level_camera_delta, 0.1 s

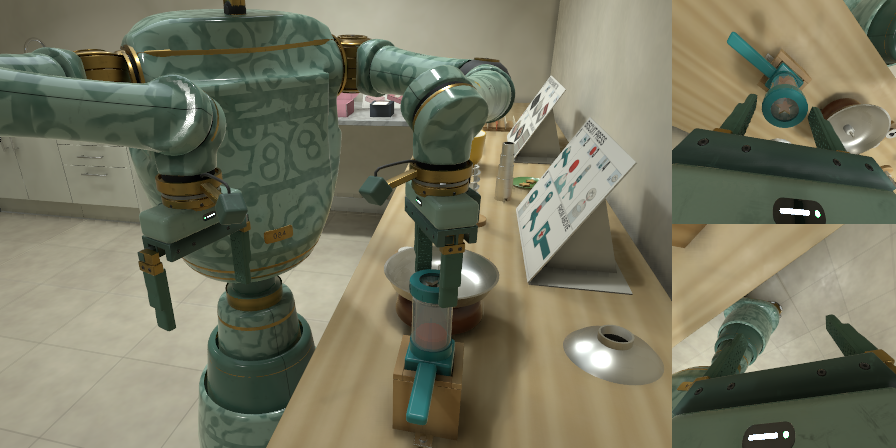R -166 300 503, -1 100 0, -56 -1 -83, 110. L 112 304 528, 0 100 1, -18 -1 98, 72. Base. Camera 1318, -1 39 92, 100 4 0

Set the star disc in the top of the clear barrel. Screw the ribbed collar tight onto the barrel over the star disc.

R500500500 L500500500500447500500 B500500500
